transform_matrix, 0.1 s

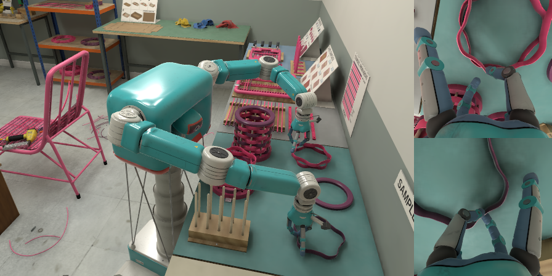R 619 -119 21, 4 2 -100, -91 -42 -4, 0, tips 0 -4 122, 84 0 118, 0 5 122, -84 0 118. L 486 353 76, 0 0 -100, 100 1 0, 18, tips 0 16 123, 95 0 110, 0 -16 123, -93 0 111. Base. Camera 680 -919 880, -39 74 -54, 88 47 2
right matrix: 0.423 -0.905 0.036 0.619 -0.906 -0.423 0.015 -0.119 0.002 -0.039 -0.999 0.021; gripper: 0.000; thumb: 0.000 -0.004 0.122; index: 0.084 0.000 0.118; middle: 0.000 0.005 0.122; ring: -0.084 0.000 0.118
left matrix: -0.006 1.000 0.003 0.486 1.000 0.006 -0.004 0.353 -0.004 0.003 -1.000 0.076; gripper: 0.018; thumb: 0.000 0.016 0.123; index: 0.095 0.000 0.110; middle: 0.000 -0.016 0.123; ring: -0.093 0.000 0.111
base: 0.000 0.000 0.000

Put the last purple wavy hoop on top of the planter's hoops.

right thumb: 0.000 0.022 0.099; index: 0.082 0.000 0.120; middle: 0.000 -0.030 0.087; ring: -0.082 0.000 0.120
left matrix: -0.025 1.000 0.007 0.483 1.000 0.025 0.003 0.365 0.003 0.007 -1.000 0.068; index: 0.097 0.000 0.108; ring: -0.097 0.000 0.108
